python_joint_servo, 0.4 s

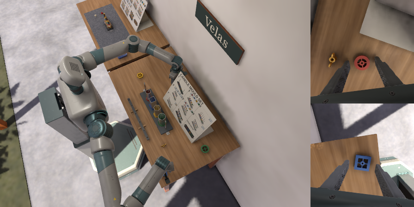R joints 103 105 -122 132 74 -78 -43, 297 -529 898, 0 0 -100, -95 30 0, 71. L joints 80 14 -94 67 83 -80 -6, 709 57 873, 0 0 -100, -87 -49 0, 68. Torso joints 754. Base. Camera 227 -739 2335, 15 43 -89, 89 -44 -6
right.servo_j([1.803, 1.830, -2.130, 2.297, 1.298, -1.363, -0.754])
right.gripper.move(0.071)
left.servo_j([1.392, 0.236, -1.642, 1.168, 1.452, -1.399, -0.110])
left.gripper.move(0.068)
torso.move(0.754)
base.move(0.000, 0.000, 0.000)

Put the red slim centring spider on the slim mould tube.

left.servo_j([1.391, 0.235, -1.642, 1.164, 1.452, -1.401, -0.112])
left.gripper.move(0.031)
